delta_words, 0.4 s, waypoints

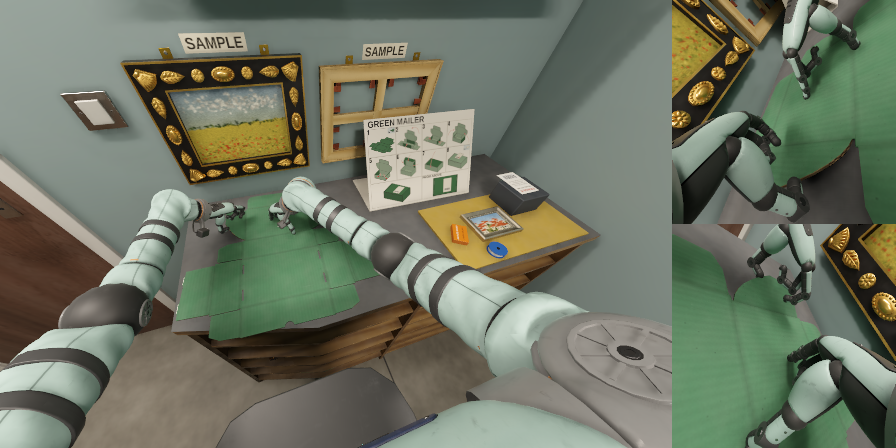R -167 554 497, 1 100 1, -80 1 60, 63, tips 11 -12 102, 13 91 103, 5 36 62. L -315 546 491, 7 99 12, -54 14 -83, 28, tips 12 -11 90, 13 -67 91, 5 -37 62. Base. Head -18 44. Camera 564, 2 74 67, 100 -2 0

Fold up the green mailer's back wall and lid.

R right 1 down 16 near 1 tipleft 1 close 15t507508502i504502499m500500500 L right 20 up 18 away 8 tipaway 0 close 4t503497498i500500500m500500500 B500500500
